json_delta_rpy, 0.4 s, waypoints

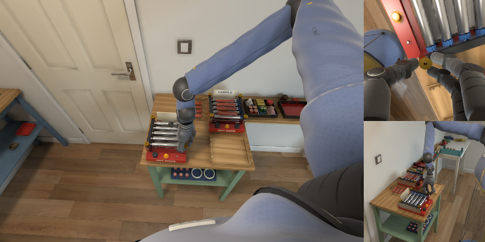R 542 -192 119, 0 0 -100, 69 -72 1, 18, tips 0 -22 176, 15 21 178, -15 16 178. Base. Head -19 51. Camera 129 -31 867, 59 -20 -78, -33 -94 0

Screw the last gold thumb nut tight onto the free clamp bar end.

{"arm": {"position": {"x": 0.1, "y": 0.9, "z": 0.2}, "rotation": {"roll": 0.1, "pitch": 0.1, "yaw": -5.4}, "grip": 0.00, "thumb": {"thumb_x": 0.0, "thumb_y": 16.9, "thumb_z": -6.2}, "index": {"index_x": 0.0, "index_y": -13.3, "index_z": -4.6}, "middle": {"middle_x": 0.0, "middle_y": -12.3, "middle_z": -4.7}}, "base": {"forward": 0.1, "left": -0.1, "turn_left": 0.0}}
